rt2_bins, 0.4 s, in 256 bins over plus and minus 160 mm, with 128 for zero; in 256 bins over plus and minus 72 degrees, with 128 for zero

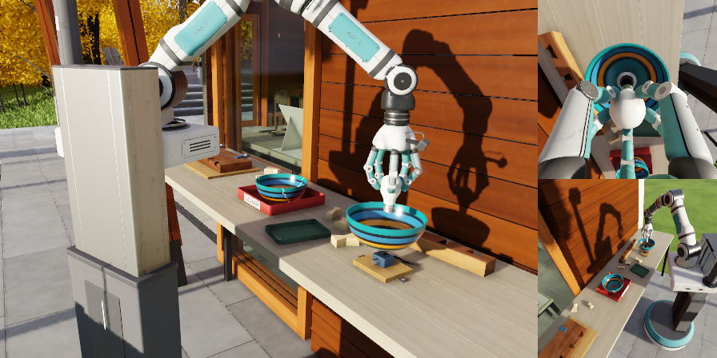R 332 -524 239, 0 0 -100, -7 100 0, 49, tips 0 -32 147, 31 -10 147, 19 27 147, -19 27 147, -31 -10 146. Base. Camera -668 -878 547, 78 57 -28, 59 -81 1

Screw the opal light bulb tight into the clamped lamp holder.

0 132 132 96 128 128 142 200 128 128 128 128 128 128 128 128 128 128 128 128 128 128 128 128 128 128
